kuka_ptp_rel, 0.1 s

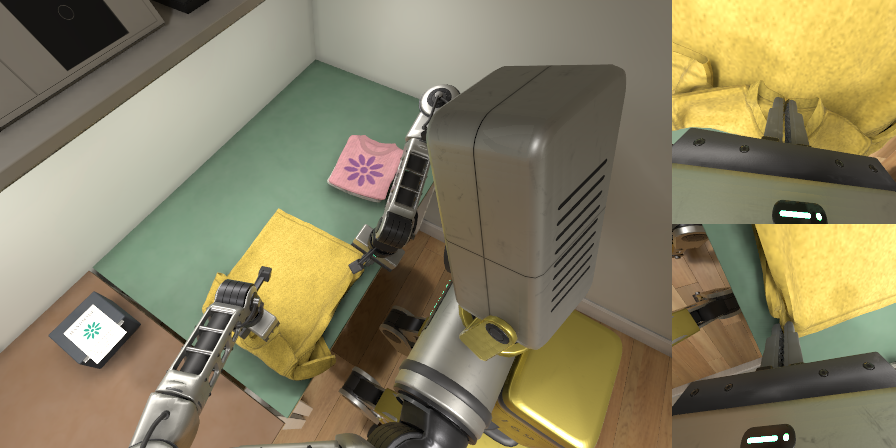R joints 93 35 -113 139 -118 78 16, 298 -106 795, 24 1 -97, 97 4 24, 3. L joints 105 42 -122 110 -87 65 -23, 408 178 795, 1 0 -100, -100 -4 -1, 5. Torso joints 320. Base. Camera 137 228 1595, 31 -41 -86, -81 -58 -2

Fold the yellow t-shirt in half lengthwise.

R: PTP_REL {A1 0.06, A2 0.28, A3 0.13, A4 0.05, A5 0.40, A6 -0.23, A7 -0.33}
R: GRIP(0.0)
L: PTP_REL {A1 0.24, A2 0.39, A3 0.20, A4 0.19, A5 0.36, A6 0.12, A7 -0.28}
L: GRIP(7.0)
